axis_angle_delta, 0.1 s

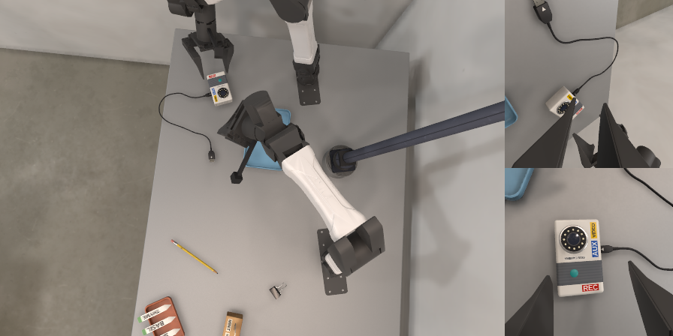R 357 -304 939, 7 51 -85, 93 28 24, 75. L 344 -89 1018, 51 -44 -74, 65 -37 67, 26. Camera 306 118 1845, -3 -13 -99, -99 11 2

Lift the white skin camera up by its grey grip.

right position: 0.2 -0.8 -1.1; rotation: 0.20 0.90 -0.38 6.4
left position: 0.0 0.0 0.0; rotation: -0.40 0.50 0.77 0.1
